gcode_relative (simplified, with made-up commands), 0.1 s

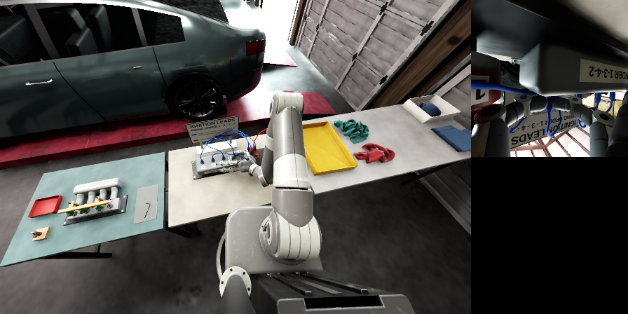R 559 150 813, 74 60 -31, -63 77 0, 5, tips 0 -15 157, 30 126 155, 0 13 160, -30 127 155. Base. Camera 9 155 1653, 54 -2 -84, -3 -100 0

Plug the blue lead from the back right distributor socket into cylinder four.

G91 G1 X0.0 Y0.0 Z0.0 A0.0 B0.0 C0.0 S0.0
